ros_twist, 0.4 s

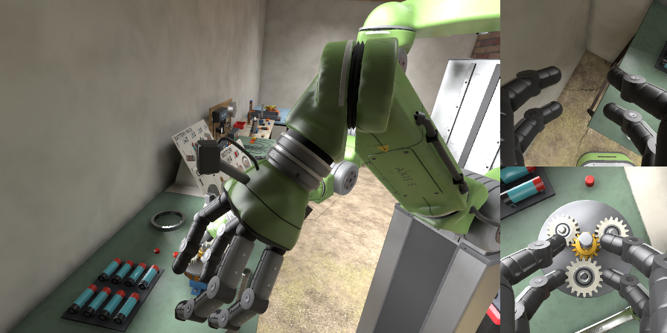R 545 -149 112, 33 -41 -85, -79 -61 0, 29, tips 18 -23 147, 18 22 146, -18 24 147, -18 -24 147. L 620 199 347, 57 0 -82, 0 -100 0, 39, tips 19 28 146, 18 -28 147, -18 -28 147, -18 28 146. Base. Camera 652 404 564, -32 -87 -36, -94 32 8

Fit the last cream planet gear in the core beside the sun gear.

right_twist: {linear: {x: 0.000, y: 0.001, z: -0.024}, angular: {x: 0.00, y: 0.00, z: 0.00}}
right_gripper: {position: 0.029}
right_thumb: {thumb_x: 0.000, thumb_y: 0.000, thumb_z: 0.000}
right_index: {index_x: 0.000, index_y: 0.000, index_z: 0.000}
right_middle: {middle_x: 0.000, middle_y: -0.003, middle_z: 0.000}
right_ring: {ring_x: 0.000, ring_y: 0.002, ring_z: 0.000}
left_twist: {linear: {x: 0.000, y: 0.000, z: 0.000}, angular: {x: 0.00, y: 0.00, z: 0.00}}
left_gripper: {position: 0.039}
left_thumb: {thumb_x: 0.000, thumb_y: 0.000, thumb_z: 0.000}
left_index: {index_x: 0.000, index_y: 0.000, index_z: 0.000}
left_middle: {middle_x: 0.000, middle_y: 0.000, middle_z: 0.000}
left_ring: {ring_x: 0.000, ring_y: 0.000, ring_z: 0.000}
cmd_vel: {linear: {x: 0.000, y: 0.000}, angular: {z: 0.000}}
